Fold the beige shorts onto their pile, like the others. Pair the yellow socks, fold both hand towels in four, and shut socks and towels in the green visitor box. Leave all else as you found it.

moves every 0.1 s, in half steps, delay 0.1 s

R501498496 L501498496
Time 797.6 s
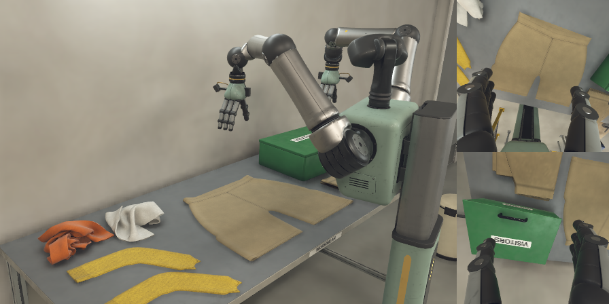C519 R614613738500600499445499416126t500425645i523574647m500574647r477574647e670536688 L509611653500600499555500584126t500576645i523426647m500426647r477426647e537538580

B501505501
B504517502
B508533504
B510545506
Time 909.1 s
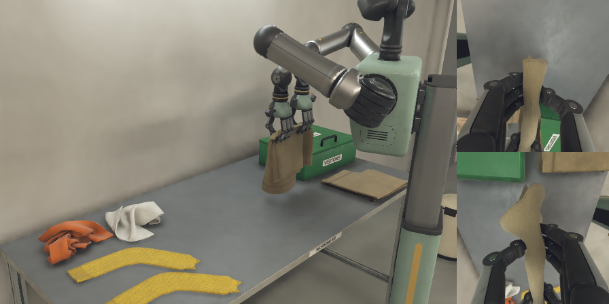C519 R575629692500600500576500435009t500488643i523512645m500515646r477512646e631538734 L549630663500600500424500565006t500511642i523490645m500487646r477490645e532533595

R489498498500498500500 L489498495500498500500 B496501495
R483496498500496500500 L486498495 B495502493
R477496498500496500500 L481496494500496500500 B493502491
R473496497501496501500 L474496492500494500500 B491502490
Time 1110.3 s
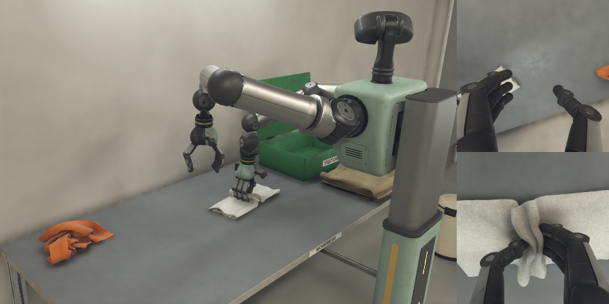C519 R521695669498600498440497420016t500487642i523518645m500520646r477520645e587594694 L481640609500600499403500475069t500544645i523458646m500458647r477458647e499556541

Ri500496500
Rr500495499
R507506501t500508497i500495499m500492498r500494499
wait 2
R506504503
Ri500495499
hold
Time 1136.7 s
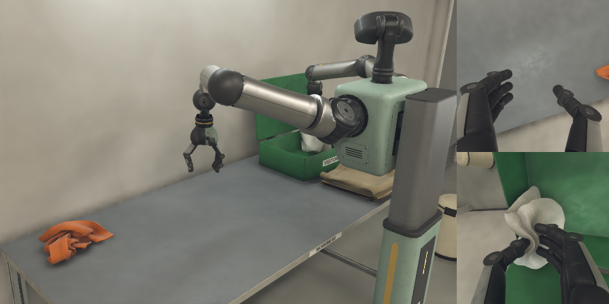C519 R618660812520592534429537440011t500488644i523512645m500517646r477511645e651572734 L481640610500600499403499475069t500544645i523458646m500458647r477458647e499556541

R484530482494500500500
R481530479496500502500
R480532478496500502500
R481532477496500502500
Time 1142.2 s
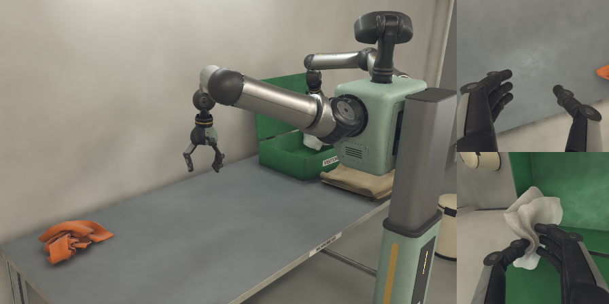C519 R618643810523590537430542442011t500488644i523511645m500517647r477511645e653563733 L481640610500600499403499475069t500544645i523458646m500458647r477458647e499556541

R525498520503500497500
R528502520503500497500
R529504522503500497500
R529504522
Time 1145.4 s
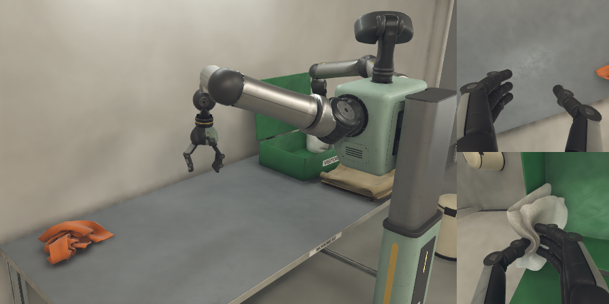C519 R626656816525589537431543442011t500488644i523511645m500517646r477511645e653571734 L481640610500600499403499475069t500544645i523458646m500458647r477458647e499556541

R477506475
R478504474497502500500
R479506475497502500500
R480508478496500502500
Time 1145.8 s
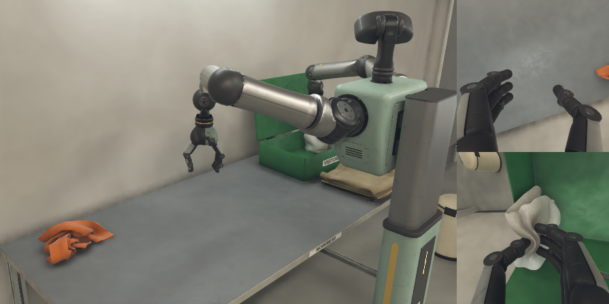C519 R621657811525590534430542442011t500488644i523511645m500517647r477511645e651572734 L481640610500600499403499475069t500544645i523458646m500458647r477458647e499556541

R480510478496500502500
R481512477496500502500
R481516477496500502500
R481518477496500502500e477506498
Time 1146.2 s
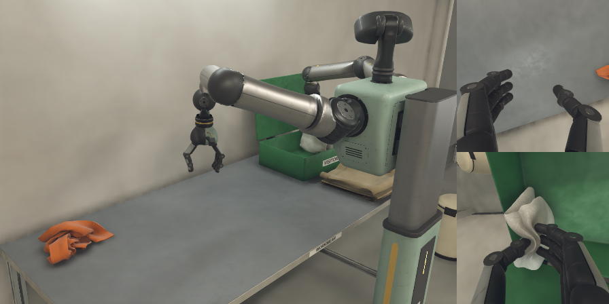C519 R616660806524592532430539440011t500488644i523511645m500517647r477511645e649573734 L481640610500600499403499475069t500544645i523458646m500458647r477458647e499556541

R479520475496500502500
R478522477497500503500
R477524475497500503500
R478524477496500502500
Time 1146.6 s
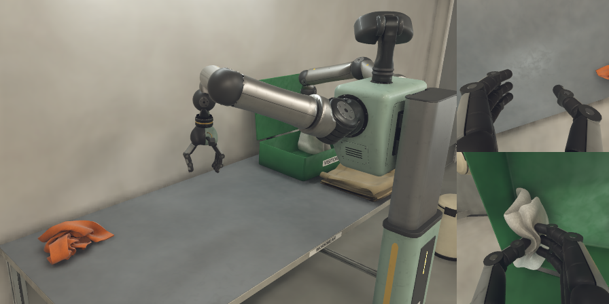C519 R611665802523593529429536439011t500488644i523512645m500517647r477511645e646574734 L481640610500600499403500475069t500544645i523458646m500458647r477458647e499556541

R479526475496500502500
R478528474496500502500
R477528475496500502500
R478528477496500504500
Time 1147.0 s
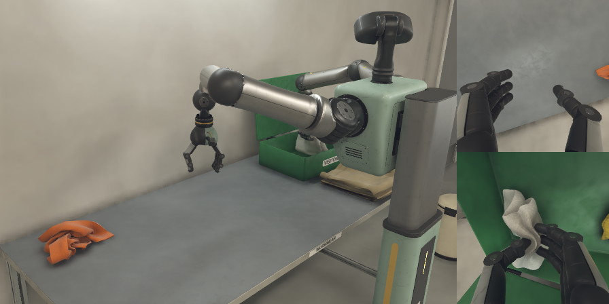C519 R606672797522594526429534438011t500488644i523512646m500517647r477511645e643578734 L481640610500600499403499475069t500544645i523458646m500458647r477458647e499556541

R478528477496500504500
R481530477496500502500
R480528478496500502500
R481526479496500502500
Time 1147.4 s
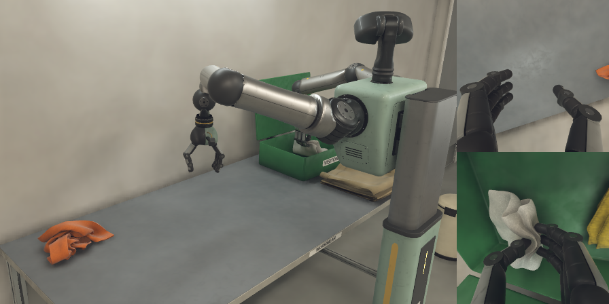C519 R601678792520595523428531437011t500489644i523512646m500517647r477511645e640581733 L481640610500600499403499475069t500544645i523458646m500458647r477458647e499556540

R482524481497500503500
R482524481497500503500
R485522481496500502500
R487520485
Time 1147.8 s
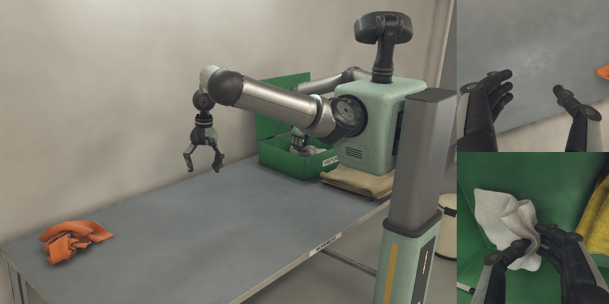C519 R597684788519596521428528437011t500489643i523512646m500517647r477511645e637585732 L481640609500600499403500475069t500544645i523458646m500458647r477458647e499556540

R488518486496500502500
R490516488
R493512487499500501500
R495510490499500501500
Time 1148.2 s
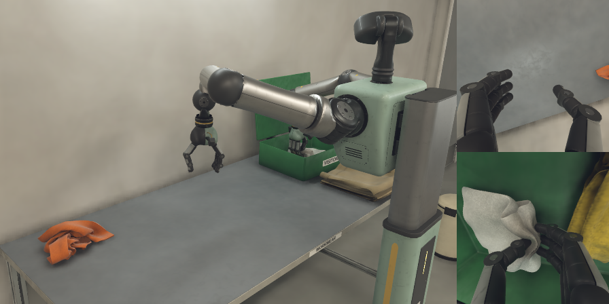C519 R594688785518597518428526436011t500489643i523512646m500517647r477511645e634587732 L481640609500600499403500475069t500544645i523458646m500458647r477458647e499556540

R497506494497500503500
R498504496
hold
Rr500496499
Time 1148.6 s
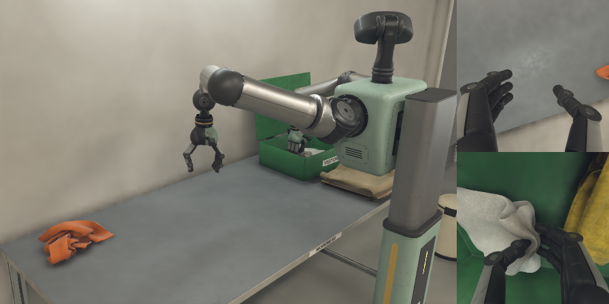C519 R593690784517597517427524436011t500489643i523512646m500518647r477511645e634588731 L481640609500600499403500475069t500544645i523458646m500458647r477458647e499556540

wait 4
R503498500
hold
hold
hold
R503500497497500503500
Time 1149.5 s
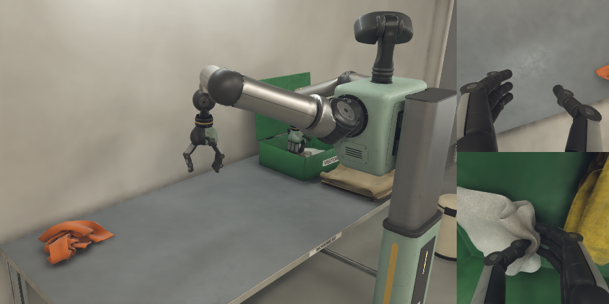C519 R593690784517597517427524436011t500489643i523512646m500518647r477511645e634588731 L481640609500600499403500475069t500544645i523458646m500458647r477458647e499556540

R503500497496500504500t500511495
R500498497495500506500t500507497i500497499m500491497r500498499
R498498496493500507500t500499500i500501500m500495499r500502501
R497498494493500507500t500492501i500506501m500500499r500506501
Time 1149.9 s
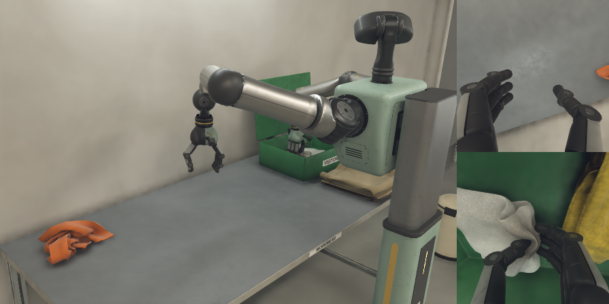C519 R592690784513598513426519435012t500488643i523512646m500518648r477512645e636588732 L481640609500600499403500475069t500544645i523458646m500458647r477458647e499556540

R496496493493500507500t500494502i500504501m500498499r500504501
R496496493493500507500t500491502i500507501m500501499r500507501
R497498494493500507500t500494501i500502500m500500499r500503500
R497498494493500507500t500491500i500505500m500504499r500505500
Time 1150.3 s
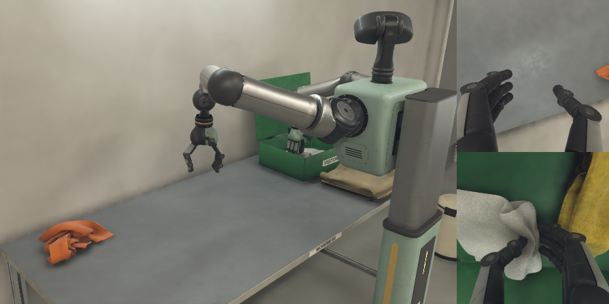C519 R591690783508599508426512434021t500480645i523519647m500518647r477518647e637589732 L481640609500600499403500475069t500544645i523458646m500458647r477458647e499556540

R496496493492500509500t500497500i500501500m500501500r500501500
R496496493492500509500t500497500i500504500m500504500r500504500
R495496490493500507500t500500499i500502500r500502500
R494496489493500507500t500497500i500505500m500506500r500506500
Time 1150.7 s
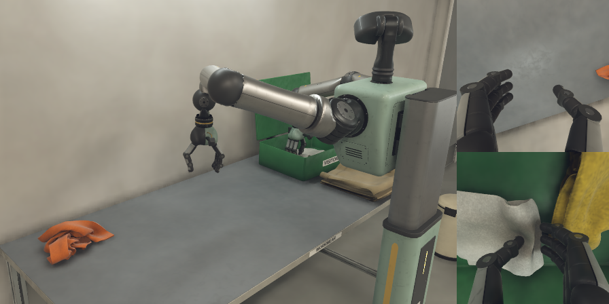C519 R589689781503600502425504434028t500476645i523521647m500521646r477521646e638589733 L481640610500600499403500475069t500544645i523458646m500458647r477458647e499556540

R493496490493500507500t500499500i500502500m500502500r500502500
R493496490493500507500t500496500i500504500m500504500r500504500
R493496490493500507500t500498500i500502500m500501500r500501500
R494498489495500506500t500494500i500505500m500505500r500505500
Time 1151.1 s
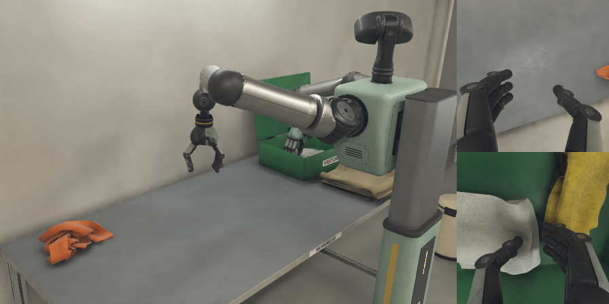C519 R587689780497600497425496434035t500473645i523525647m500525646r477525647e639589733 L481640609500600499403500475069t500544645i523458646m500458647r477458647e499556540

R494498489496500504500t500492499i500506500m500506500r500506500
R493498487t500492499
R490496488499500501500t500494499
R490496485
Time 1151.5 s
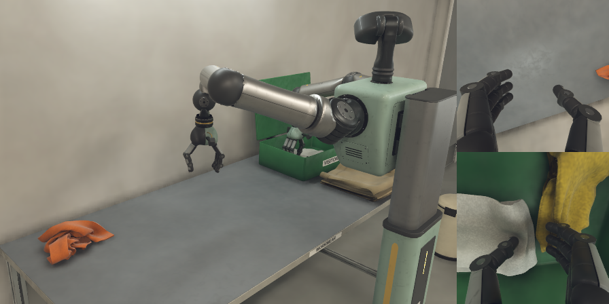C519 R585688778496600495425493434048t500465644i523530647m500531646r477531647e639589733 L481640610500600499403500475069t500544645i523458646m500458647r477458647e499556540

R490498485
R491498486t500501500e487494499
R490498488
R488496486t500503501
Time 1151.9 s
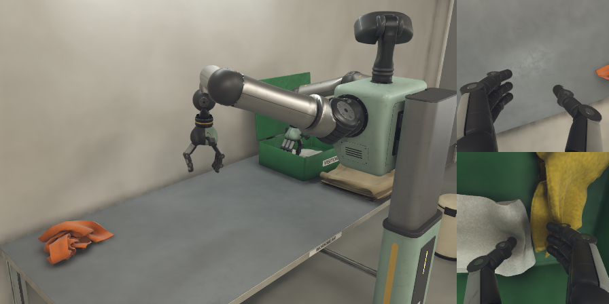C519 R582688775496600495425493434050t500464644i523531647m500531646r477531647e639588733 L481640610500600499403500475069t500544645i523458646m500458647r477458647e499556541

R491498486
R491498489t500503501
R493496490t500503500
R497492492t500503500
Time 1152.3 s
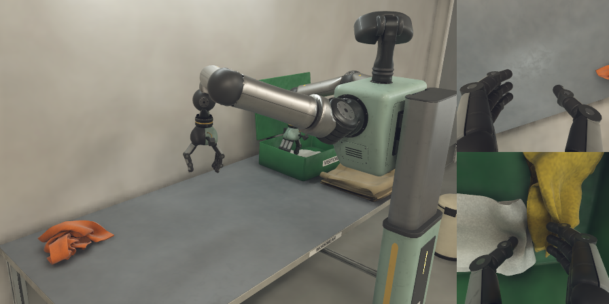C519 R580688773496600495425493434048t500466645i523531647m500531646r477531647e638588733 L481640609500600499403500475069t500544645i523458646m500458647r477458647e499556541

R498486493t500503500
R501478493t500502500
R501470493t500501500
R503466491t500499500
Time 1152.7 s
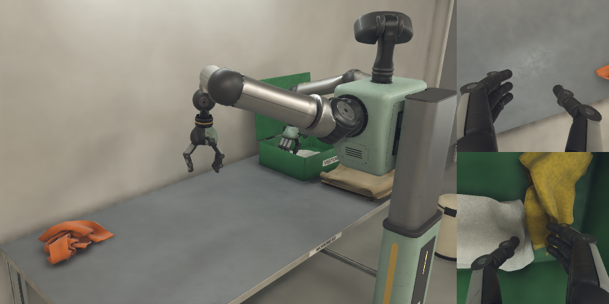C519 R580684771495600495425493434046t500468645i523531647m500531646r477531647e639585733 L481640609500600499403500475069t500544645i523458646m500458647r477458647e499556540

R503462491
R501460490
R502460489t500499500i500501500m500501500r500501500
R502458486501500499500
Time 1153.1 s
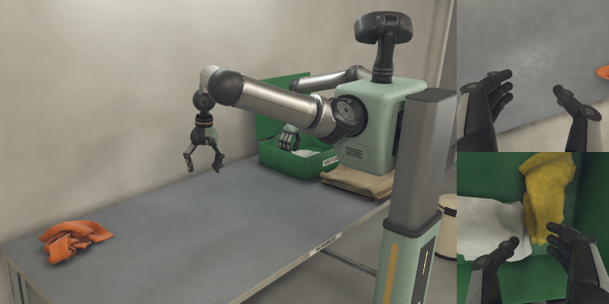C519 R580676770495600495425493434046t500467645i523531647m500531646r477531647e642581734 L481640609500600499403500475069t500544645i523458646m500458647r477458647e499556540

R502456480503500497500t500499500
R501448476506500497500t500498500i500502500m500501500r500502500e507466498
R503444470508500497500m500501500r500501500e511454497
R502440466510500495500t500498500i500502500m500502500r500502500e508450494
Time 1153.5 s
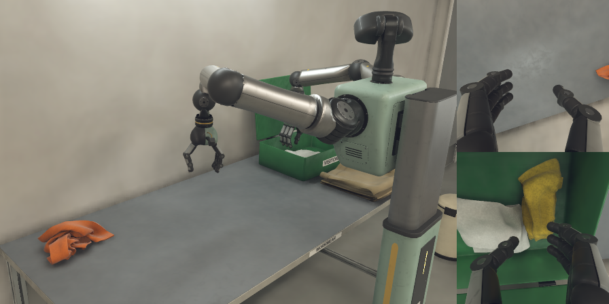C519 R580665765497600500425498434048t500466645i523532647m500532646r477532647e646573734 L481640610500600499403500475069t500544645i523458646m500458647r477458647e499556541

R503438462510500495500e501442490
R503438462510500495500t500498500i500502500m500503500r500502500e498442487
R503440462511500494500m500501500e495444485
R505444463510500493500t500497500i500503500m500502500r500503500e492452485
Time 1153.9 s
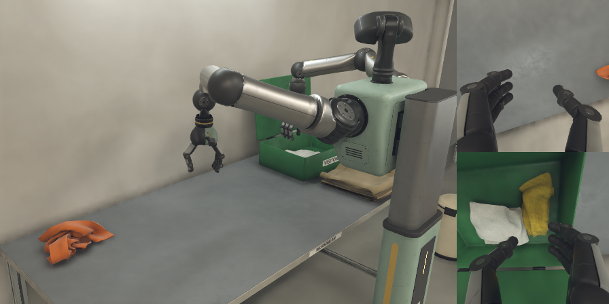C519 R581652758501600508425506434052t500465645i523534647m500534646r477534647e648561731 L481640609500600499403500475069t500544645i523458646m500458647r477458647e499556541

R503448465508500494500t500498500i500501500r500501500e491454483
R503454470508500494500t500497500i500502500m500503500r500503500e488454481
R502460474508500497500t500498500m500502500r500501500e487456479
R502472480507502496500t500497500i500503500m500503500r500503500e488468483
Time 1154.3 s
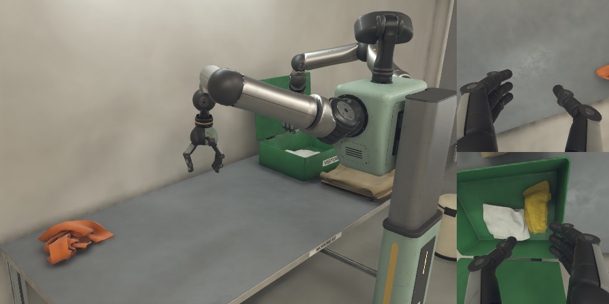C519 R581642751505599515426514435056t500462645i523536647m500536646r477536647e648550727 L481640609500600499403500475069t500544645i523458646m500458647r477458647e499556541

R504482487506502497500
hold
hold
R503498500
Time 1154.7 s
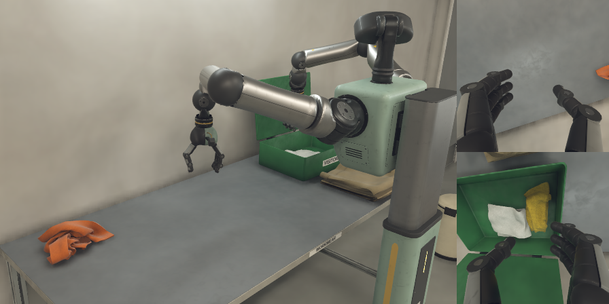C519 R581640750506598518425517436060t500461645i523538647m500538646r477538646e647548726 L481640609500600499403500475069t500544645i523458646m500458647r477458647e499556541

hold
Rt500502500i500498500m500498500r500498500
R504500504501500499500t500503500
R510504512501500496500t500501500m500499500r500499500
R518510522503500494500t500501500
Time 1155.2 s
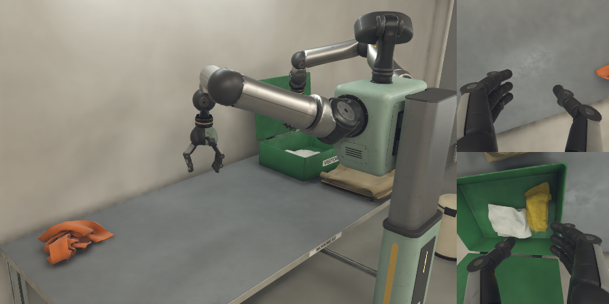C519 R582640751507598518426518436057t500462645i523537647m500537646r477537647e646548726 L481640609500600499403500475069t500544645i523458646m500458647r477458647e499556541

R525514532503500494500t500505499i500497500m500497500r500497500
R531518543503500494500t500501500i500498500m500499500r500499500
R534520551503500494500t500504500i500495500m500495500r500495500
R539524555504500493500t500504500i500495500m500495500r500495500
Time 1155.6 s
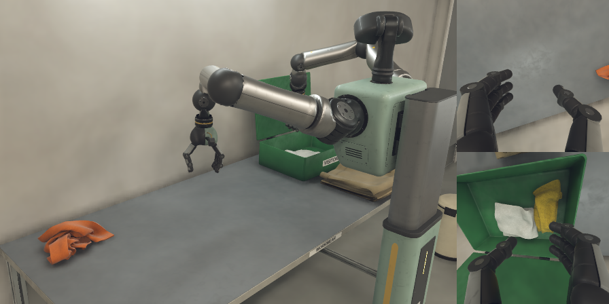C519 R587644759512597520426522436054t500464645i523535647m500535646r477535647e646551727 L481640609500600499403500475069t500544645i523458646m500458647r477458647e499556541

R542526561504500493500t500505500i500495500r500495500e495516506
R544530564504500493500t500505500i500496500m500495500r500495500e492518506
R546530565504500493500m500499500r500498500e490522507
R547532566504500493500t500501500m500499500
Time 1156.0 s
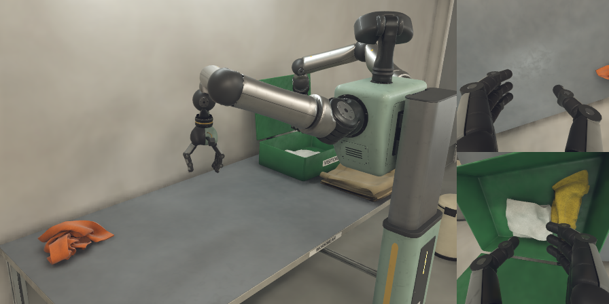C519 R595650772517596522428527437044t500469645i523530647m500530646r477530647e646555729 L481640609500600499403500475069t500544645i523458646m500458647r477458647e499556541

R544532564504500493500t500503500i500496500m500497500r500496500
R543534562504500493500t500505500i500495500m500495500r500495500e489542512
R541536558504500493500i500494500r500495500e489546512
R538536550504500493500t500505500m500495500r500495500
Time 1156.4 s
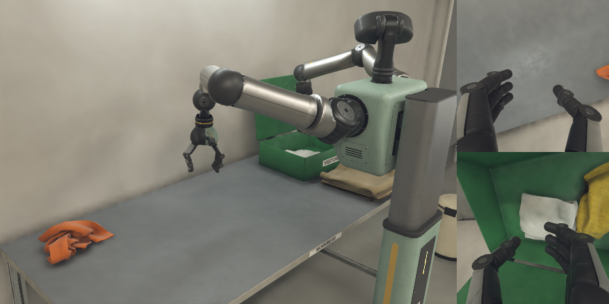C519 R604658787522595524429532437037t500472645i523526647m500527646r477526647e645563731 L481640609500600499403500475069t500544645i523458646m500458647r477458647e499556541

R532534541505500494500t500502500m500499500r500499500
R528532532504500496500t500507498i500496499m500496499r500496499
R522530523503500497500t500502500i500498500m500498500r500497500e490544507
R516532515t500502500m500499500r500499500e493544507
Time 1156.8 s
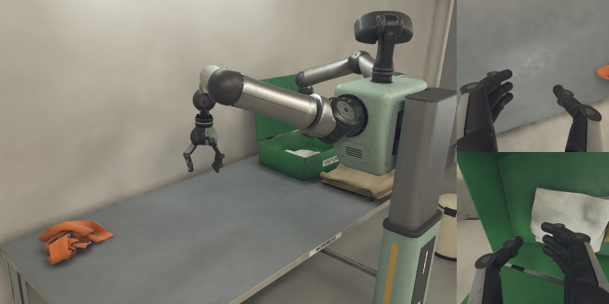C519 R611665795526593526431537438029t500477644i523521647m500523646r477523646e643570733 L481640610500600499403500475069t500544645i523458646m500458647r477458647e499556540

R514538511501500499500t500506498i500496499m500497499r500497499e493540504
R512540508t500501500i500499500m500498500r500499500
R511544505t500503500i500498500r500498500
R511546505t500506499i500497499m500497500r500496500e490542502
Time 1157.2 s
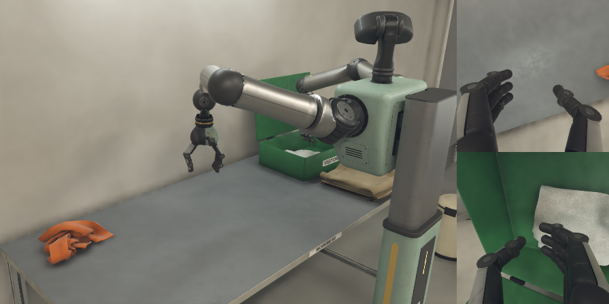C519 R613674798527593526431538438024t500480644i523519646m500521646r477520646e643577733 L481640610500600499403500475069t500544645i523458646m500458647r477458647e499556540

R509546505t500498501i500501500m500501500r500501500e489544500
R509540505m500500501r500501500e492542500
R506534503e492538500
R507524501e492528500
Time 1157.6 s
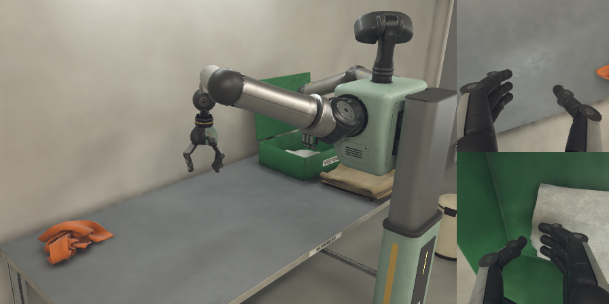C519 R614684800527593526431537438024t500479644i523519646m500521646r477520646e642585734 L481640610500600499403499475069t500544645i523458646m500458647r477458647e499556540

R506514500e492518500
hold
hold
hold
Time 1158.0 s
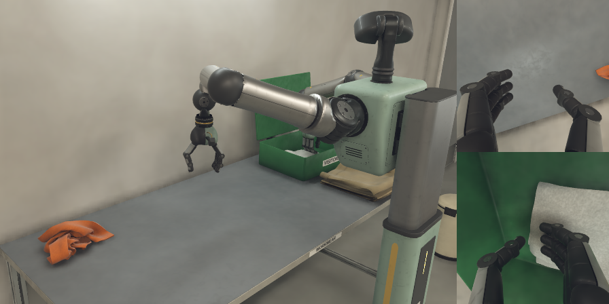C519 R615687800527593526431537438025t500478645i523520646m500521647r477520646e642587734 L481640609500600499403500475069t500544645i523458646m500458647r477458647e499556541

hold
R501500499
R501502499
R503504497
R503504497
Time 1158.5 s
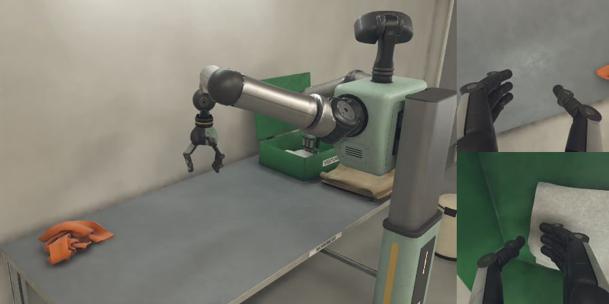C519 R615687800527593526431537438025t500478645i523520646m500521647r477520646e642587734 L481640610500600499403500475069t500544645i523458646m500458647r477458647e499556541

R503506497
R501508499
R501508499
R501508499501502501500
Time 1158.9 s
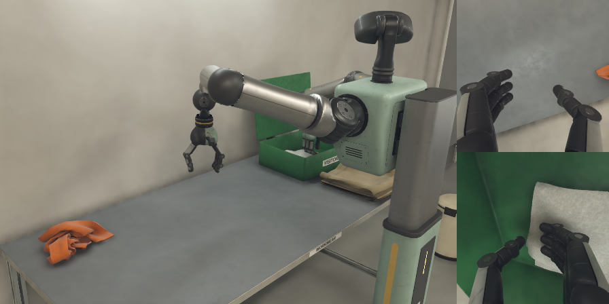C519 R615689800527593526431537438025t500478645i523520646m500520647r477520646e641589734 L481640609500600499403500475069t500544645i523458646m500458647r477458647e499556541

R501498499500500500500i500501501r500501501
Ri500502501m500501500
hold
hold
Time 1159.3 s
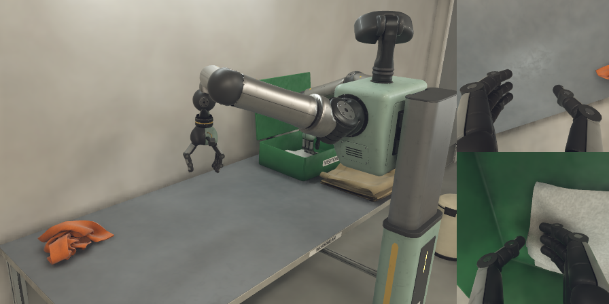C519 R615689800527593526431537438025t500478645i523520646m500520647r477520647e641589733 L481640610500600499403500475069t500544645i523458646m500458647r477458647e499556541

Ri500502500
hold
Ri500503501m500501500
R501498499501502501500
R500498500r500501500
R497500503
R496500504
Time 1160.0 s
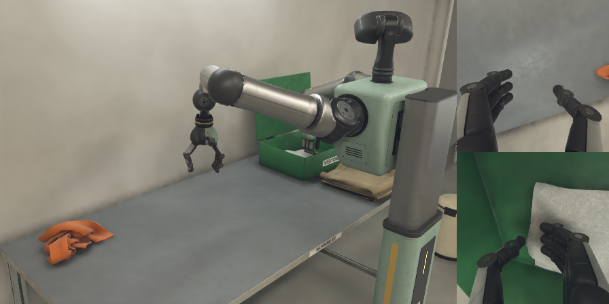C519 R615689800527593526430537439025t500478645i523521647m500521647r477520647e641589733 L481640609500600499403499475069t500544645i523458646m500458647r477458647e499556541

R495500506
R495500509
R495500509
R493498510
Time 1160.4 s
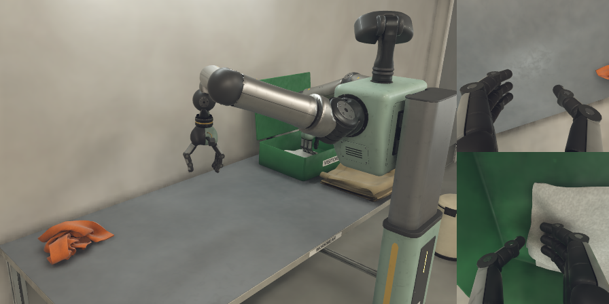C519 R613689802527593526430537439025t500478645i523521647m500521647r477521647e637591732 L481640609500600499403500475069t500544645i523458646m500458647r477458647e499556541

R493498510
R492500512
R492500512
R493498510
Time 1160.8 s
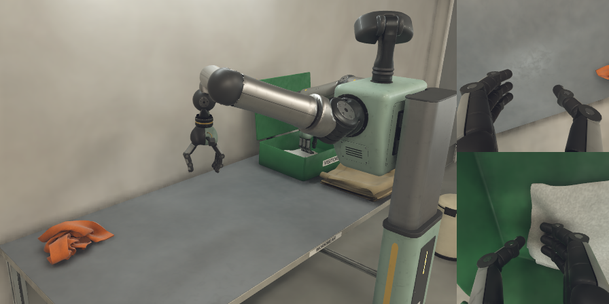C519 R611689805527593526430537439025t500478645i523521647m500521647r477521647e631594730 L481640609500600499403499475069t500544645i523458646m500458647r477458647e499556541

R495498509
R496500507501500499500
R497500506
R496498504e465534476
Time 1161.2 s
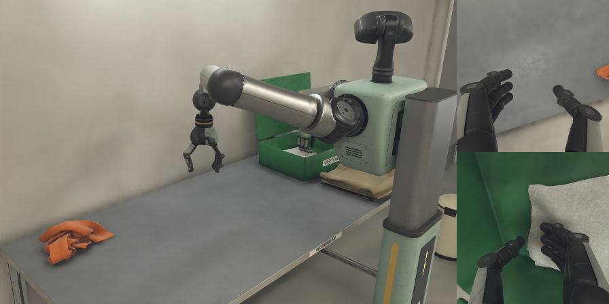C519 R609689807527593526430537439025t500478645i523521647m500521647r477521647e623600726 L481640609500600499403499475069t500544645i523458646m500458647r477458647e499556541

R496496502e475524482
R499498499i500501500e486516489
Re496508496
hold
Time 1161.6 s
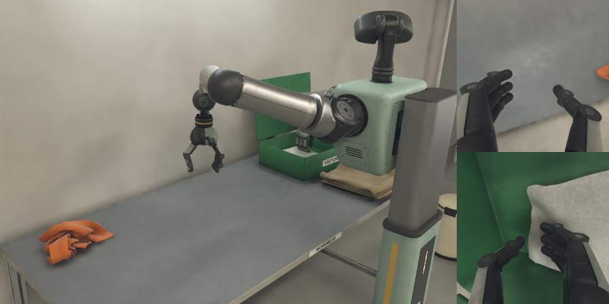C519 R608689808527593526430538439025t500478645i523521647m500521647r477521647e620603723 L481640609500600499403500475069t500544645i523458646m500458647r477458647e499556541

hold
Rm500499500
Ri500502500m500501500r500501500
R508498494501500501500
R507494493t500499500i500503500e525472518
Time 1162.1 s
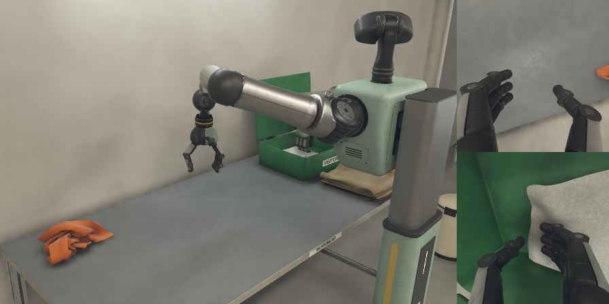C519 R608689808527593526430538439025t500478645i523521646m500521647r477521647e621603724 L481640609500600499403500475069t500544645i523458646m500458647r477458647e499556540

R510488490503500503500r500501500e543462530
R508482488503498503500t500498500i500504500m500501500r500501500
R509474487502498504500
R507472484502498504500t500498500i500501500m500501500r500501500
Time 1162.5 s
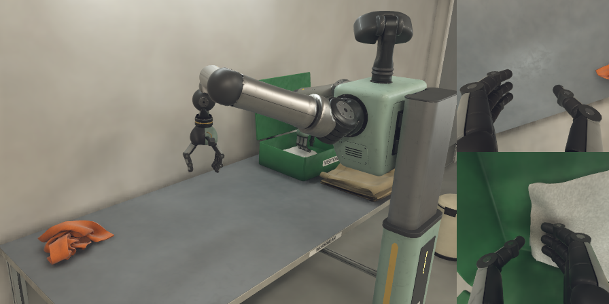C519 R609686807525593528430538439027t500477645i523524646m500522647r477522647e632593731 L481640610500600499403500475069t500544645i523458646m500458647r477458647e499556540

R505470486503500503500i500499500m500501500
R505470486503500503500t500498500i500499500m500502500r500502500
R507468484502500504500
R506464481499500504500t500498500i500501500m500502500r500502500
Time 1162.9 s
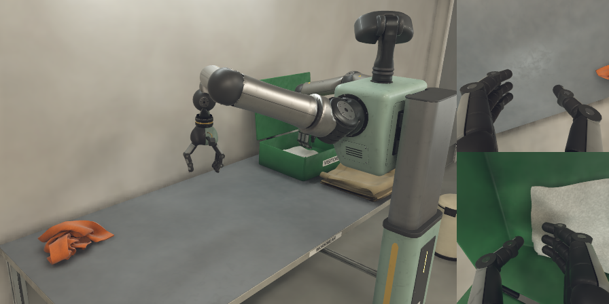C519 R609680805523592531430537439031t500475645i523524646m500523647r477523647e643586734 L481640609500600499403500475069t500544645i523458646m500458647r477458647e499556540

R506458476496500504500
R505452472t500498500i500502500m500502500r500502500
R505448466497500503500i500502500m500502500
R505444463497500506500
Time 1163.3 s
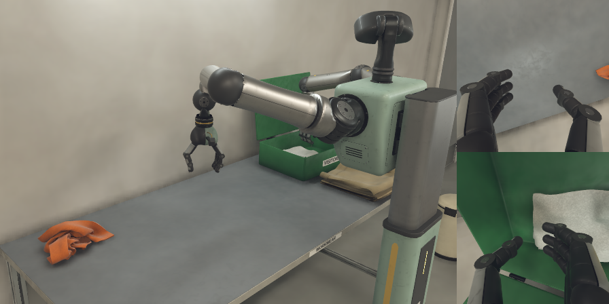C519 R610671800520593529429535439034t500473645i523525646m500525647r477525647e651579735 L481640610500600499403500475069t500544645i523458646m500458647r477458647e499556541

R504444460497500506500t500498500i500502500m500502500r500502500e537462499
R503442456496500504500e530454495
R501442455497500503500t500498500i500502500m500502500r500502500e524450492
R499444455496500504500e520450491
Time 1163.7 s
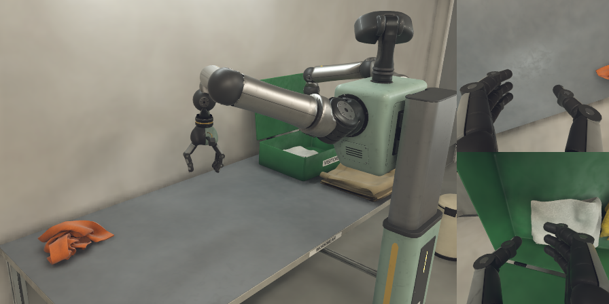C519 R611658791516595528428531438038t500472645i523527646m500527647r477527647e660570734 L481640610500600499403500475069t500544645i523458646m500458647r477458647e499556541

R499450455496500504500t500497500i500502500m500502500r500502500e517450488
R499454455496500504500t500498500e514456488
R497460456496500504500t500497500i500503500m500502500r500503500e512464490
R494466456496498504500t500499500i500501500r500501500e510468490
